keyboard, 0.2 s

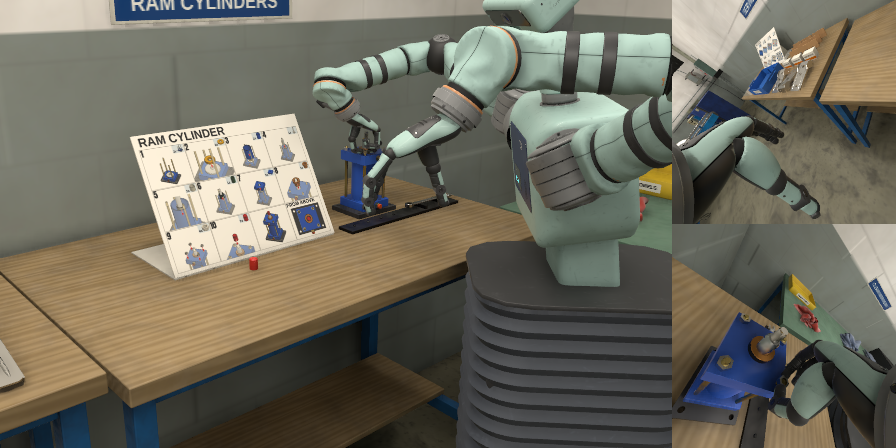R 78 418 1718, 0 100 0, 96 0 28, 2, tips 14 28 90, 15 49 91, 6 36 61. L 92 268 854, 0 100 0, 96 0 26, 81, tips 13 10 103, 18 -89 104, 3 -90 105. Base. Camera 576, 0 33 94, 100 -1 0

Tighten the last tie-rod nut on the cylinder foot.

R> e24 x2 thumb 0 0 1 index 0 0 1 middle 0 0 -1
